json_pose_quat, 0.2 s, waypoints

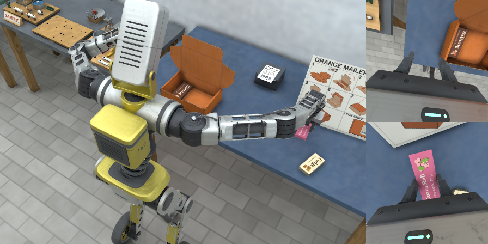R 524 -520 73, 17 0 -98, 1 -100 0, 47. L 448 249 189, 17 -1 -98, -6 -100 0, 62. Base. Camera -628 -593 1285, 56 34 -75, 51 -86 -1
{"right": {"position": [0.524, -0.520, 0.073], "rotation": [0.000, 0.996, 0.007, 0.087], "gripper": 0.047}, "left": {"position": [0.448, 0.249, 0.189], "rotation": [0.003, 0.996, -0.032, 0.088], "gripper": 0.062}, "base": [0.000, 0.000, 0.000]}

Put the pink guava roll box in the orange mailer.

{"right": {"position": [0.509, -0.497, 0.094], "rotation": [0.000, 0.996, 0.005, 0.087], "gripper": 0.037}}
